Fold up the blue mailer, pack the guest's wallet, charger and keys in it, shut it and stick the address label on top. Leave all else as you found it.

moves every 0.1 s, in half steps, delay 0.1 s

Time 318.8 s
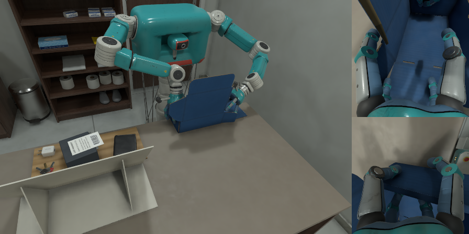C541 R511663440508595470536525590022t500470624i548500624m500505621r486500623e437591454 L567660461428552454431440540126t500573623i572500624m500429624r434500625e628623553

Li498500501m500503501r496500500
R499500503503502501500 Lr494500499
R498500510508506503500 L489526500499500503500m500502501r493500498
R494498516512510503500 L487526501500500500500r491500497
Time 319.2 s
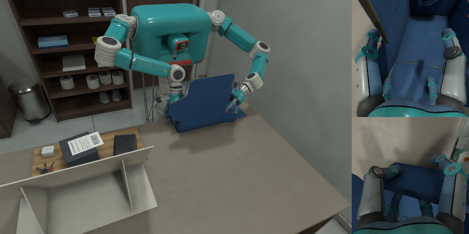C541 R511663441508595470536525590022t500470624i552500623m500505621r485500623e437591454 L568660461427551454432440541126t500573623i572500624m500430624r436500627e628623553

R493498518517514504500 L487526501501500497500i499500500m500501501r489500496
R491498519518516505500 L487526501501502497500r488500495
R492498521518516505500 L487526501501502497500m500499500r486500494
R491498524520516507500 L487526501501502497500r485500494
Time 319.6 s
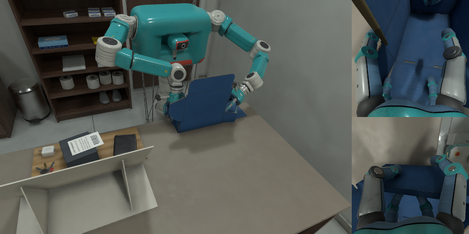C541 R509663445503598480544517588022t500470624i553500623m500505621r485500623e438591454 L567661460429554455430441539126t500573623i572500623m500430624r436500626e628621552

R490500522520516507500 L490526502501502497500i499500500r483500493
R492500521520516507500 L488526503501502497500i499500501m500498499r482500493
R492500521521518508500 L488526503503502497500i499500501m500497499r481500492
R492500521522520510500 L488526503503504497500r479500491
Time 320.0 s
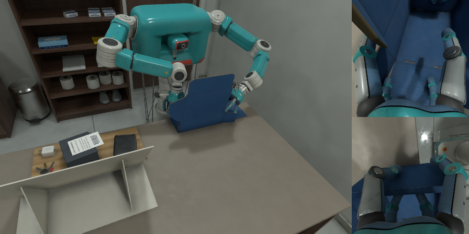C541 R507663450496600495554506584022t500470624i553500623m500505621r485500623e439592454 L567661460431557455428442538126t500573623i573500623m500430624r435500626e628620551

R492498521522520510500 L488526503501504497500m500496498r478500490
R493498518520522511500 L491526504501502497500i497500501m500495498r477500489
R494500516518526512500 L491526504501502497500r476500488
R495500513516528511500 Lm500494498r475500487
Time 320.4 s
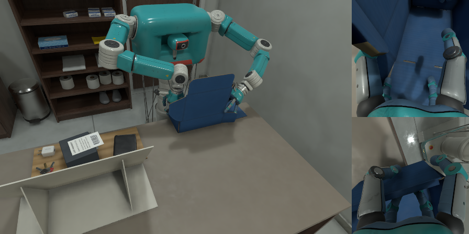C541 R505663455489599511566499575022t500470624i553500623m500505621r485500623e440594454 L567661459432560457426443536126t500573623i574500623m500430624r435500626e628618549

R496498511514530513500 Lm500493497r474500486
R497498508512526512500 L492524508r473500486
R499500507511520510500 Lm500493497r472500485
R498500505507512506500 Lm500493497r471500484
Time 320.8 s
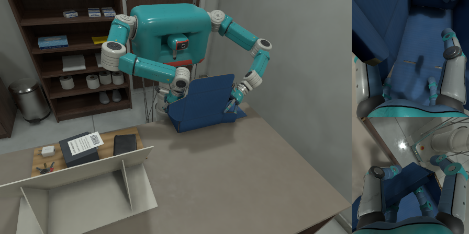C541 R504663458484596524581498559022t500470624i553500623m500505621r485500623e442596454 L566661459433561458426443536126t500573623i573500623m500429624r433500625e628618549

Li498500501r471500483
Lr470500482
R500498500500500500500 Lr470500481
Li502500499r469500480
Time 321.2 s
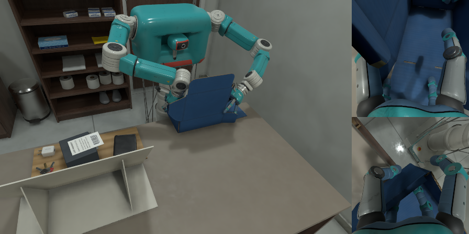C541 R504663459483594528584499555022t500470624i553500623m500505621r485500623e443597454 L566661459432560458426443536126t500573623i572500624m500427623r432500626e627618548

Li503500498r481500490
L496526511499502498500
L496526511m500497499
hold
